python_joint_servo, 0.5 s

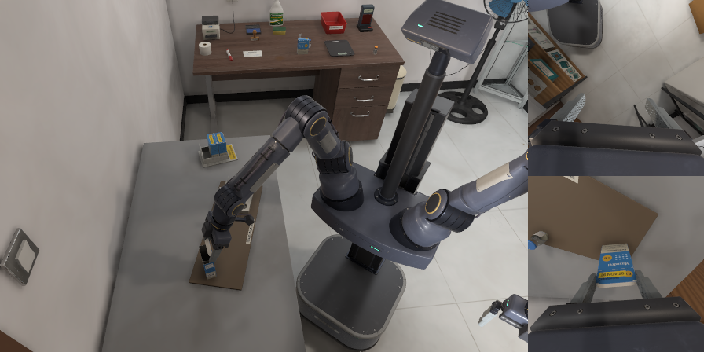R joints -20 36 -43 91 -4 36 23, 557 -358 953, 29 -20 -93, 57 82 0, 69. L joints 21 4 0 90 -19 79 -18, 376 422 1088, 0 0 -100, 0 100 0, 110. Torso joints 508. Base. Camera 936 130 1930, -55 -40 -73, -59 81 0
right.servo_j([-0.353, 0.631, -0.757, 1.585, -0.065, 0.623, 0.395])
right.gripper.move(0.069)
left.servo_j([0.363, 0.077, -0.001, 1.570, -0.333, 1.378, -0.319])
left.gripper.move(0.110)
torso.move(0.508)
base.move(0.000, 0.000, 0.000)

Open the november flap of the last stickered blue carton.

right.servo_j([-0.649, 0.743, -1.064, 1.899, -0.155, 0.062, 0.628])
right.gripper.move(0.064)
left.servo_j([0.362, 0.078, -0.001, 1.568, -0.333, 1.378, -0.318])
